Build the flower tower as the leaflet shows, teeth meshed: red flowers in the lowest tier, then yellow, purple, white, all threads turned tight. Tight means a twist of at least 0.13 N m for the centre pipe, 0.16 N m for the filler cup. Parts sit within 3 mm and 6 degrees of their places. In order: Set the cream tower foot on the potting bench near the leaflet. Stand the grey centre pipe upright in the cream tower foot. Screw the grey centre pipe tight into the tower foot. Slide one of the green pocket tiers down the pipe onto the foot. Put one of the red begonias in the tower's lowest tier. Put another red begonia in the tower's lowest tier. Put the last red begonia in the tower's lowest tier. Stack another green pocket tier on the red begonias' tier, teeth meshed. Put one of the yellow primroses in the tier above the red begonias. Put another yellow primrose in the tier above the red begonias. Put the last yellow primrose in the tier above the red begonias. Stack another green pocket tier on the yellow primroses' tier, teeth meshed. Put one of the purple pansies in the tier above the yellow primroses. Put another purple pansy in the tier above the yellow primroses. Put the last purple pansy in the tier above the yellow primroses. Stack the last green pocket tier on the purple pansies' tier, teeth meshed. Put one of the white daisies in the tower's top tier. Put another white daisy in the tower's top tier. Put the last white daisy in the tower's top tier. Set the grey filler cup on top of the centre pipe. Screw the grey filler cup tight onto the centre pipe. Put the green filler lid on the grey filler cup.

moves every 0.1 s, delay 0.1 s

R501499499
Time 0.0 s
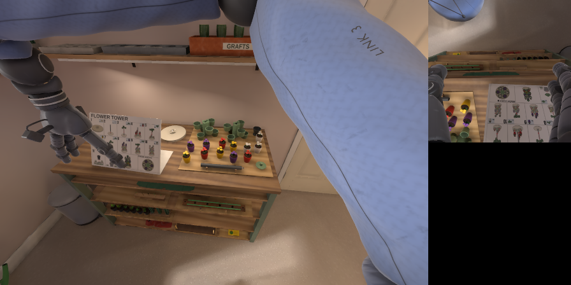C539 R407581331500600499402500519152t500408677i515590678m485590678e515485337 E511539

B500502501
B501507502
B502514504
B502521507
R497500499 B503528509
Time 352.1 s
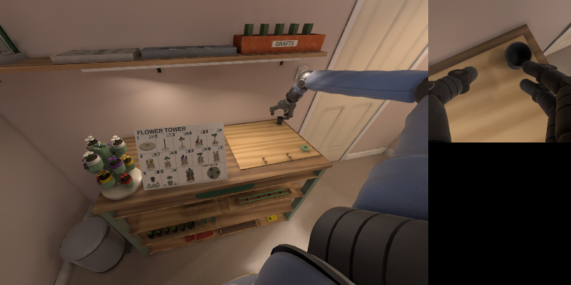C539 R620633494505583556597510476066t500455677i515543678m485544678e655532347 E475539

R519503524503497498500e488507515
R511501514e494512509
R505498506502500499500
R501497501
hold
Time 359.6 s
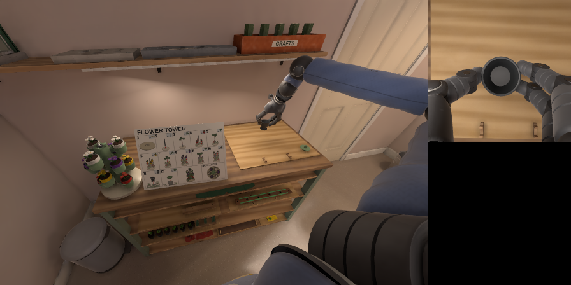C539 R576618443489592536598505518041t500468676i515533678m485530677e663542339 E475539

R465485461496492500500e496491504
R464486461496492501500e496492504
R466486462495493501500e494492506
R465485462495493500500e493489508
R464485461496493500500e491488509
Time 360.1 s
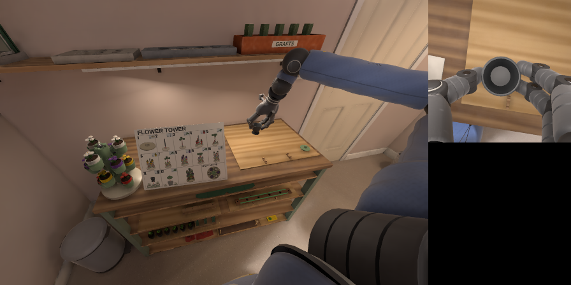C539 R555610420484595528595507532041t500468676i515533678m485530677e660537342 E475539

R464485461496492500500
R465485462495492501500
R465485462495493501500
R464486463496492500500e486483512
R462486465496492501500e486480511
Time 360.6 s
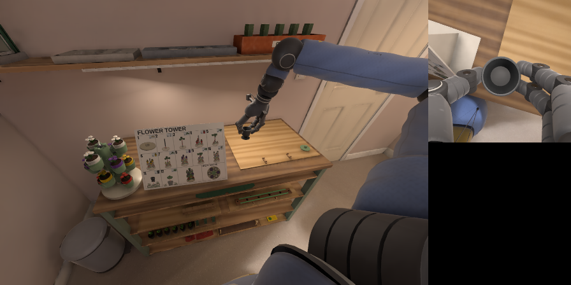C539 R538604402481596521590509543041t500468676i515533678m485530677e655531347 E475539

R461486468496491501500e483475511
R459486472497490501500e480473512
R456487475497490502500e478477514
R455488479497489503500e475481515
R453488483498488503500
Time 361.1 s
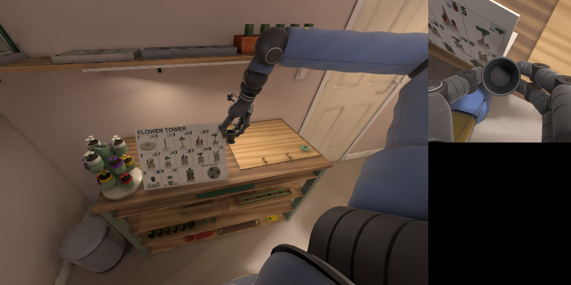C539 R514597385475596512579513559041t500468676i515533678m485530677e641513356 E475539

R451489486499488503500
R449489489499487504500
R448489491500487504500e470487517
R449490490500487504500e469487516
R447489489500487505500e468489516
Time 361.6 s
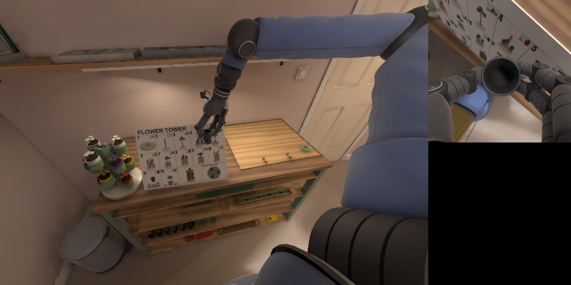C539 R489592380469595506564516575041t500468676i515533678m485530677e625505365 E475539

R448489489500487505500e468492515
R450489488501487505500e468494514
R449489487501488505500e467495514
R449489486501488505500e467496514
R449490485501488505500e466497513
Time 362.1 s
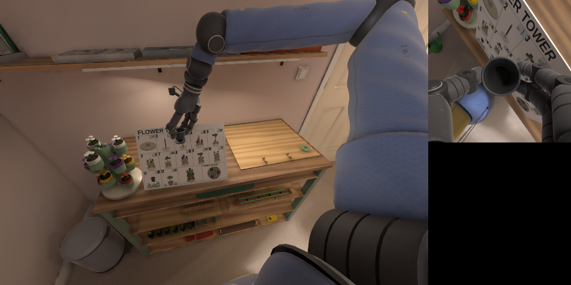C539 R458586373461592498541519589041t500468676i515533678m485530677e600496375 E475539

R450490485502489505500e466496511
R449489485502489505500e465497511
R449490485502490505500e462497510
R448490487504492504500e458494508
R449491488505495502500e453489504
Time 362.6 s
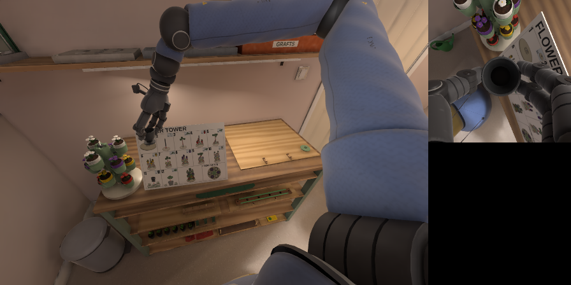C539 R433581366455589494523518596041t500468676i515533678m485530677e582493379 E475539

R449491488506498500500
R448491490508500500500
R450492491509501500500
R457493492508501499500
R470494494506501499500e464487492
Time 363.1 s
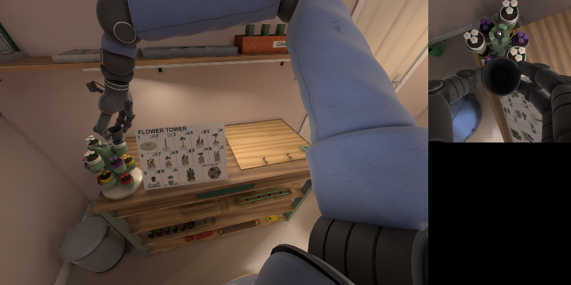C539 R405577361457590505520504598041t500468676i515533678m485530677e547482377 E475539

R481496496504501500500e479492494
R492497498
R498498499
hold
hold
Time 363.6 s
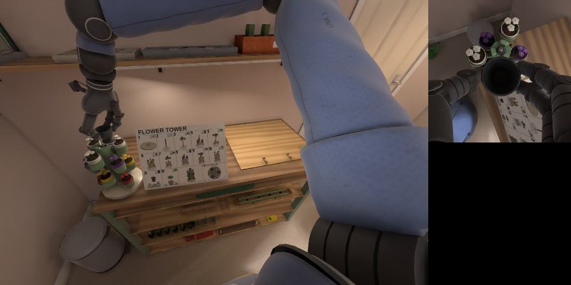C539 R400576361457590508521501598041t500468676i515533678m485530677e541479375 E475539

hold
hold
R499500498
hold
Rt500511496m500494499
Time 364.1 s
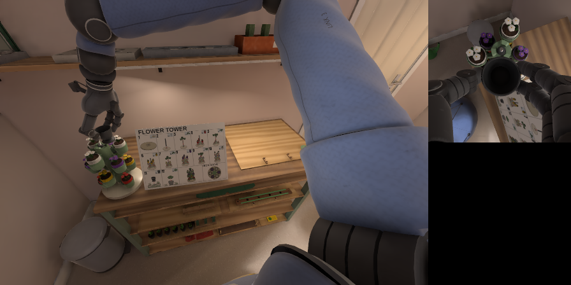C539 R399576360457590509521501598041t500468676i515533678m485530677e541479375 E475539

hold
hold
R497500499
R493500500
R487501501501500500500
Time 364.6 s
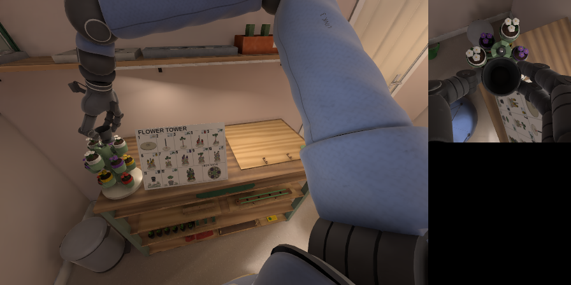C539 R398576361457590509521501598041t500468676i515533678m485531678e540479376 E475539

R482503502
R479504503
R478503503
R480503502501500501500
R485504502
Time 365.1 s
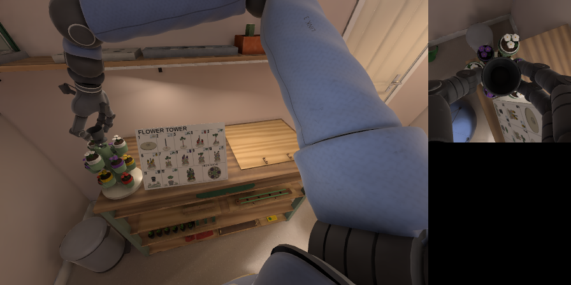C539 R387579363457590509521500598041t500468676i515533678m485531678e530481375 E475539

R492504501
R497504499
hold
hold
hold
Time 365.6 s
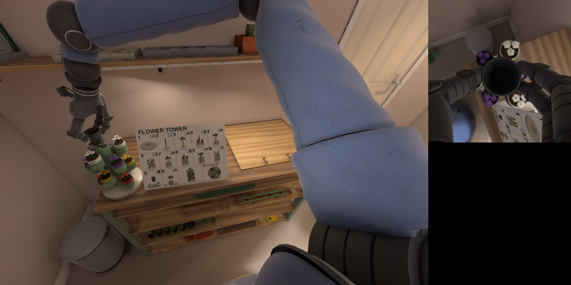C539 R385581364456589510521500598041t500468676i515533678m485531678e528482376 E475539

R499500498501500499500
R498501498
R498502498
R500502499
R500503499
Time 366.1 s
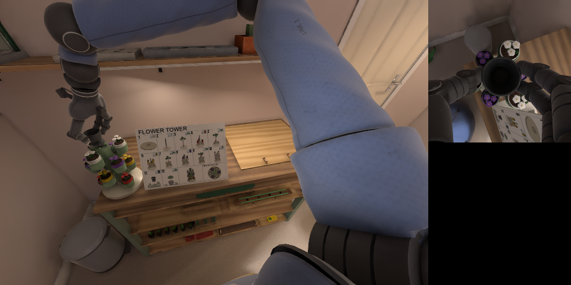C539 R385582364457590510521499598041t500468676i515533678m485531678e526482375 E475539

R500504498
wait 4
Rt500508498i500491497m500495499
Rt500503500i500497500m500498500
Rt500499500i500501500m500501500
Rt500498500i500502500m500502500
Rt500497500i500503500m500503500
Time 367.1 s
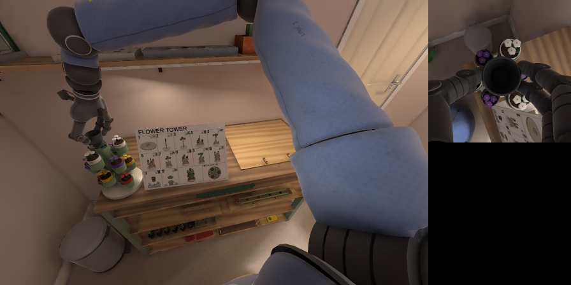C539 R385583363457590510521499598045t500466676i515536679m485532678e526483376 E475539

Rt500496500i500504500m500504500
Rt500495500i500504500m500506500
R499499499t500495501
Ri500501500
R499499499500500499500
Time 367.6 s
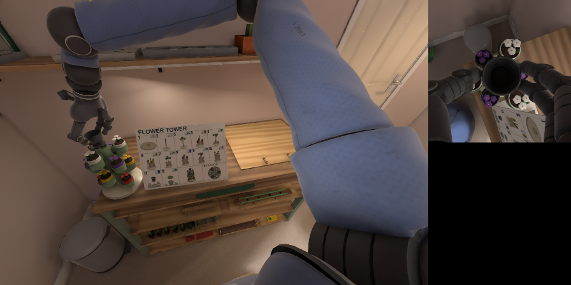C539 R385583364457590510521499598056t500461677i515540678m485538678e526483376 E475539

Rt500499500m500501500
hold
R500499498
hold
R499498499500500499500
R497497499498499490500
R496496500497497480500t500501500i500499500m500499500
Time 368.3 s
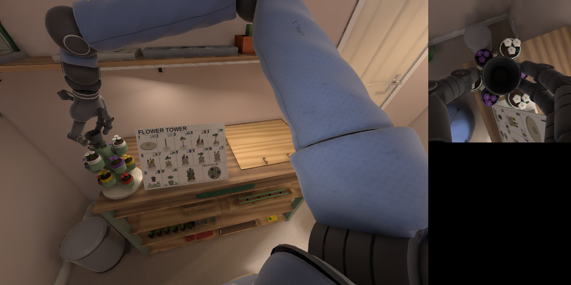C539 R385583364458590510521499598058t500459677i515540678m485539678e525483375 E475539

R495497499496496476500t500504499i500497499m500497499e441487473
R495497498495495476500t500501500i500499500m500499500e438491470
R497497498496495479500i500499500
R499497498498497487500
R500498498
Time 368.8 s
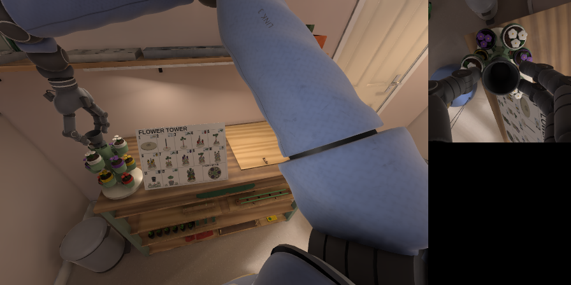C539 R385583364496600500512500599055t500461677i515538678m485538678e498476361 E475539

hold
hold
R499499499t500501500i500499500e496499497
R498500500t500504499i500497499m500497499e496497495
Rt500504500i500496500m500497500e497498496
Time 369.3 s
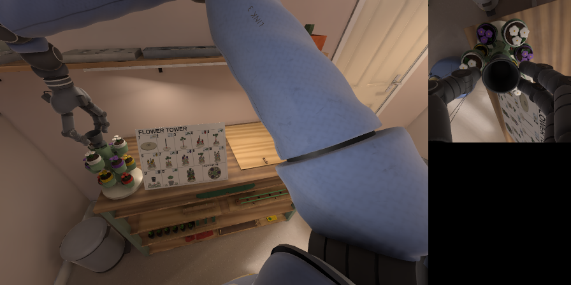C539 R385583364500600500511500599055t500461677i515538678m485538678e494475358 E475539

Rt500510500i500490500m500489500
Rt500502500i500498500m500498500
Rt500505498i500496499m500497499
Rt500508498i500495499m500496499
R499498499500504500500t500508498
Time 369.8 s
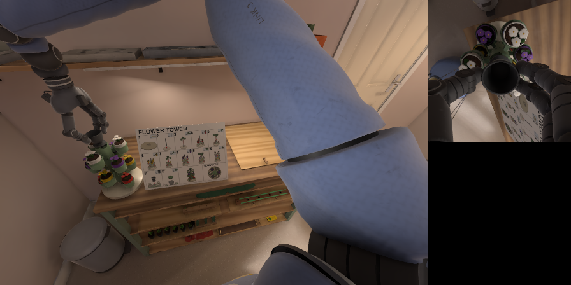C539 R384583364500600500511500599044t500466676i515532678m485533678e494473357 E475539

R499498499500522500500t500509498i500494499m500494499
R499499499500541500500
R500499499500548500500t500509498m500494499
R500499499500548500500
R500498499500547500500
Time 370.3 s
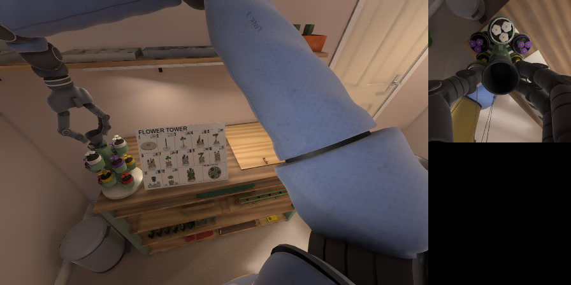C539 R384583365500600500560500580042t500467676i515531678m485532678e494479361 E475539

R500499498500547500500
R500499499500548500500
R500499499500548500500
R499499498500546500500e496500498
R500499498500544500500
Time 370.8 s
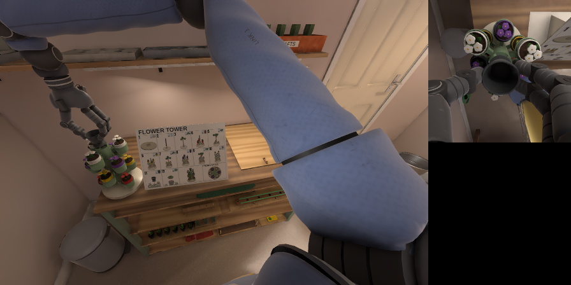C539 R384583365500600500600500500042t500467676i515531678m485531678e493487366 E475539

R500498498501542500500e497506502
R500499499500542500500e497499498
R500499498500542500500e497497497
R500498498500542500500
R500499499500542500500e498505502
